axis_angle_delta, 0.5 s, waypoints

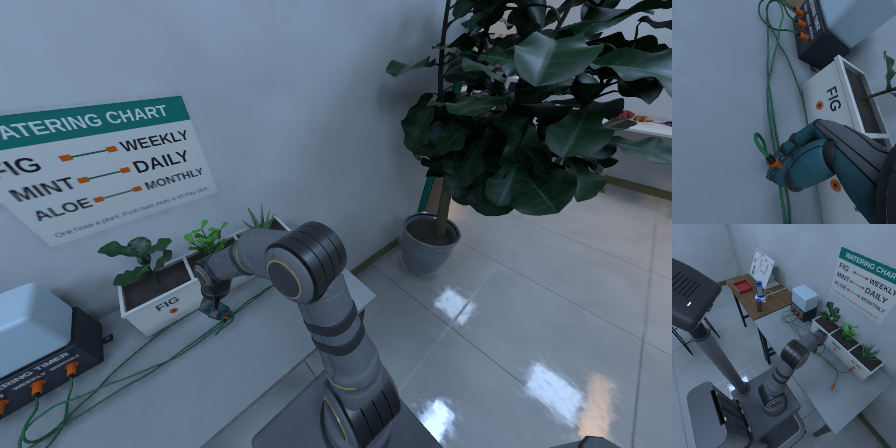R 459 128 79, -19 -25 -95, 68 66 -31, 10, tips 13 27 104, 17 50 106, 3 50 105. Base. Camera 4 103 688, 59 -50 -63, -65 -76 0

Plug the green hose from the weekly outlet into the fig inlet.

position: 5.1 9.4 -1.1; rotation: 0.23 -0.34 0.91 45.6; gripper: 0.0; thumb: 0.1 1.4 -0.4; index: -0.1 -1.0 -0.3; middle: 0.0 -0.4 -0.1
base: 0.0 0.0 0.0
